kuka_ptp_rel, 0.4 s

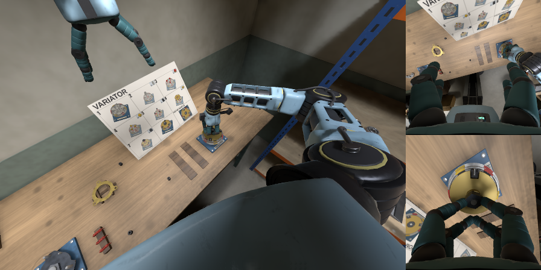R joints 57 59 -71 109 -106 82 59, 440 -232 88, 1 8 -100, -98 18 0, 19, tips 17 -17 130, 19 19 131, -19 5 127, -19 -5 127. L joints 137 1 -115 59 -39 98 -39, 472 -4 454, 0 0 -100, 0 -100 0, 112, tips 19 66 131, 19 -66 131, -19 -66 131, -19 66 131. Torso joints 781. Base. Camera 117 -34 619, 49 -25 -83, -45 -89 0

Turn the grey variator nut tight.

R: PTP_REL {A1 0.87, A2 0.36, A3 -0.92, A4 0.24, A5 1.85, A6 0.84, A7 -21.35}
R: GRIP(4.3)
R: SET_index({index_x 0.0, index_y 0.0, index_z -1.0})
L: PTP_REL {A1 0.04, A2 -0.06, A3 0.03, A4 0.01, A5 0.02, A6 0.01, A7 0.07}
